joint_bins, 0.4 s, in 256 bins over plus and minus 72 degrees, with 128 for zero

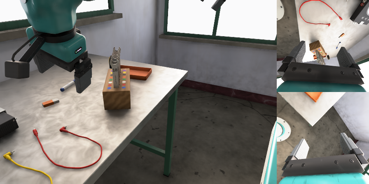R joints 10 6 96 -1 49 97, 554 -456 346, 48 21 -85, 83 -42 36, 94. L joints -1 13 110 -15 37 -71, 573 338 238, 34 -17 -92, 93 23 30, 94. Camera 210 534 393, 55 -69 -47, -79 -61 -2

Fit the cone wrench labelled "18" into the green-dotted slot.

128 128 128 128 128 128 255 128 128 128 127 128 58 146
